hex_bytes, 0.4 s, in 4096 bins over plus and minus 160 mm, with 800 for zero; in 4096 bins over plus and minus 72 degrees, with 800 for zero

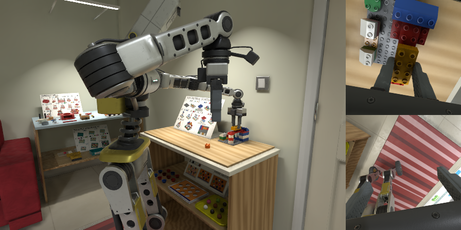R 108 91 522, 0 100 0, -15 0 -99, 110. L 402 319 1283, 0 100 0, 59 0 -81, 30. Base. Camera 442, 0 18 98, 100 2 0

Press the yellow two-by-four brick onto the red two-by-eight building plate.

800800800800800800000802807824800800800FFE800800800
